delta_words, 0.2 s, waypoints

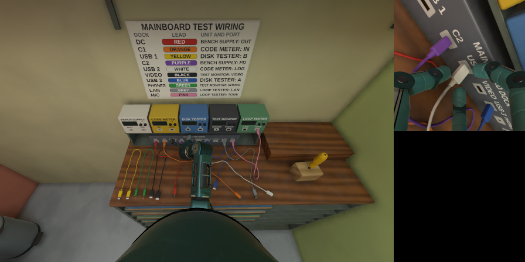R -38 703 494, 0 65 76, 87 -38 32, 31, tips 0 -22 152, 24 14 153, -18 11 152. Base. Head 0 50. Camera 763, 0 77 64, 100 0 0

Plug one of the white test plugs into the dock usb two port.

R left 4 up 23 near 15 tipnear 5 cw 3 tipleft 2 open 18t500496500i517509503m497502500 B500500500 E499496
